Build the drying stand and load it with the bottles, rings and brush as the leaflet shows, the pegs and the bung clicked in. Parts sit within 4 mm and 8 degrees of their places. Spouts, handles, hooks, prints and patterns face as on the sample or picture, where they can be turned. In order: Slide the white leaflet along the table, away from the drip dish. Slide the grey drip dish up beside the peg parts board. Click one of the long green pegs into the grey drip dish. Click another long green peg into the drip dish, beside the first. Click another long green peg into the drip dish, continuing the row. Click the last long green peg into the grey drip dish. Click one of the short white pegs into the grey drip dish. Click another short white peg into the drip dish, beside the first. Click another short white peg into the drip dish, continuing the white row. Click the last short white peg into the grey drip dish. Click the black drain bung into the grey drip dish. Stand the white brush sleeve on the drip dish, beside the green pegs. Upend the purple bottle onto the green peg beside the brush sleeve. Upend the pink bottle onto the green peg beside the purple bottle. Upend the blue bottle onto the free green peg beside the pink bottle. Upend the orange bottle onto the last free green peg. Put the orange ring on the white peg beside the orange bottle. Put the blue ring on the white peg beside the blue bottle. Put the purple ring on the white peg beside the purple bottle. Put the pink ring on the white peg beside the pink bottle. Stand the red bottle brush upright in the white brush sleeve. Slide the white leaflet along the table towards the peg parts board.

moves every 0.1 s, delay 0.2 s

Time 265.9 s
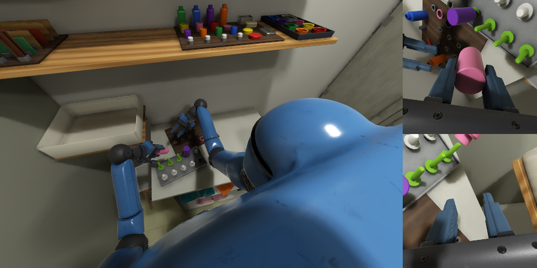C552 R464663378434564461429430506039e524640325 L450655343532581550437557448039e446647246 E462552

R535514536513495487500 L517507513485501509500
R537513535513494487500 L516507512485501509500
R538511534512493486500 L515507511486500510500
R539509533511493486500 L514506510486500510500
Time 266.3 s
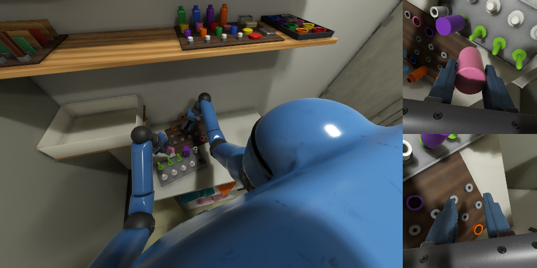C552 R479670395450582472417445487039e525634334 L458659349519594529429533438039e451639261 E462552

R540506531511493486500 L512506508487501508500
R541504529510493485500 L509508506490501506500
R541501527510494485500 L505511504493500505500
R540499526510494486500 L503512502496500503500
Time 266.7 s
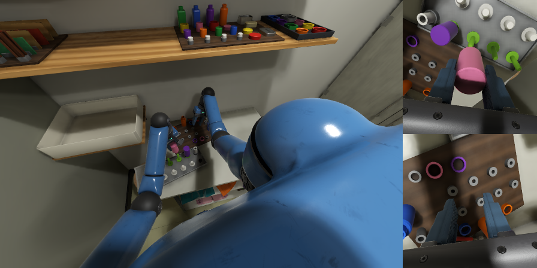C552 R496675410471594483411467470039e527628341 L464662354505600507426508434039e457628274 E462552

R535500521509495487500 L501507500
R528502516507496489500
R519508510505497493500 L500500499
R511510506503498496500
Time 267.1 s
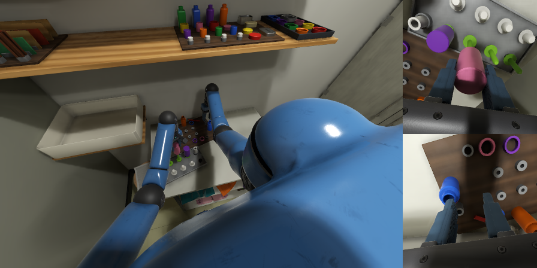C552 R514675421492600495410491458039e529624345 L466666355500600500425500433039e459625277 E462552

R505507502
R501502501501500499500
hold
hold
